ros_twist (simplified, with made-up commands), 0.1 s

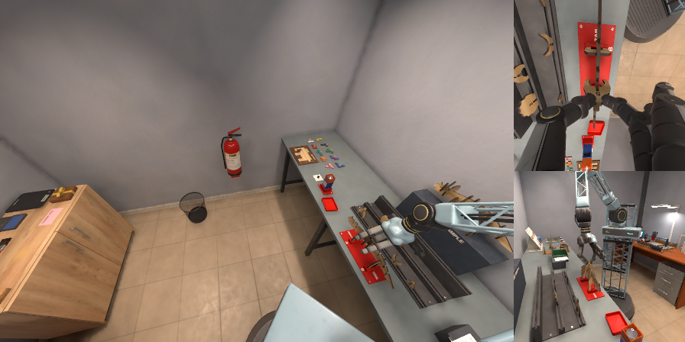R 600 -42 185, 4 15 -99, -72 69 8, 7, tips 0 -18 175, 30 103 173, 0 13 177, -30 94 176. Base. Camera 8 248 979, 59 39 -71, 55 -83 0

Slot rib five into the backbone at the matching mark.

twist: {linear: {x: -0.002, y: -0.002, z: -0.027}, angular: {x: 0.00, y: 0.00, z: 0.00}}
gripper: {position: 0.000}
thumb: {thumb_x: 0.000, thumb_y: 0.000, thumb_z: 0.000}
index: {index_x: 0.000, index_y: 0.000, index_z: 0.000}
middle: {middle_x: 0.000, middle_y: 0.000, middle_z: 0.000}
ring: {ring_x: 0.000, ring_y: 0.000, ring_z: 0.000}
cmd_vel: {linear: {x: 0.000, y: 0.000}, angular: {z: 0.00}}
